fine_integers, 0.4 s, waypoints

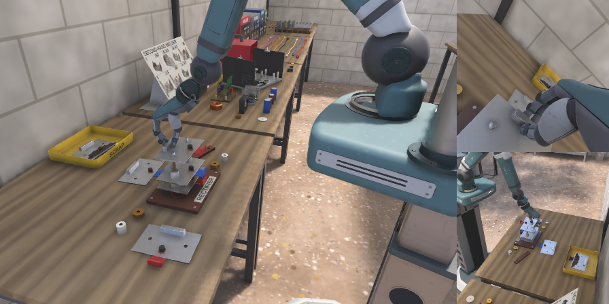R 539 136 146, -2 -2 -100, 96 27 -3, 7, tips 15 36 124, 24 57 125, 6 58 124. Base. Camera -23 687 552, 48 -73 -49, -83 -56 2
53933,13552,14643,-18993,-24998,492,667,1511,3611,12378,2420,5726,12538,590,5831,12364,0,0,0

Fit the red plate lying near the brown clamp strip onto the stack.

53875,13668,13983,-18979,-25008,476,0,1685,5445,11678,2116,4612,12094,547,5064,12003,-9,0,-2
